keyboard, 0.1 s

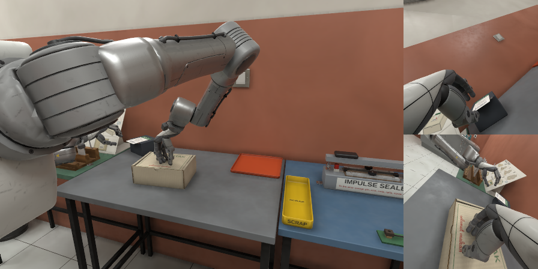R -151 370 909, 6 100 -5, -75 8 65, 30, tips 15 27 134, 24 73 135, 7 73 135, -11 75 131. L -431 353 1167, 54 65 54, -46 76 -46, 31, tips 15 -27 134, 25 -74 135, 7 -75 135, -11 -75 131. Base. Camera 1265, -1 28 96, 100 2 0

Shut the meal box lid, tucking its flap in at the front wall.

L> d5 f9 w8 x1
